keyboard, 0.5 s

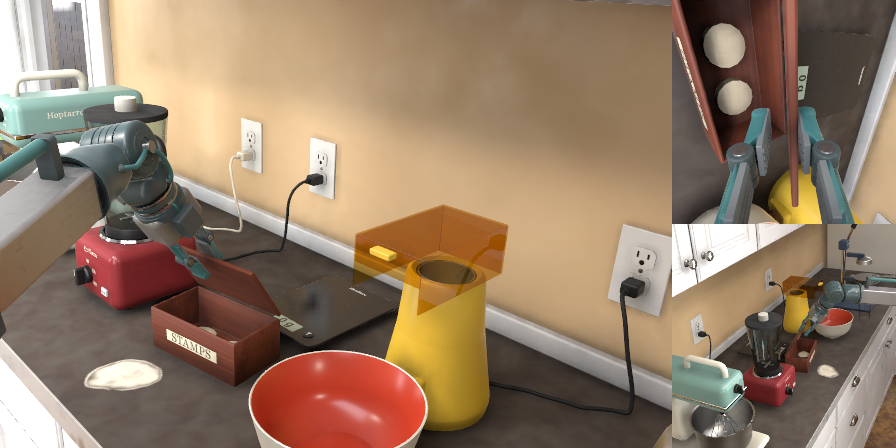R -177 392 869, 34 82 46, 48 -57 66, 20. Camera 555, 1 35 94, 100 -4 0

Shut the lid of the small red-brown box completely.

> a20 f46 s28 i14 l10
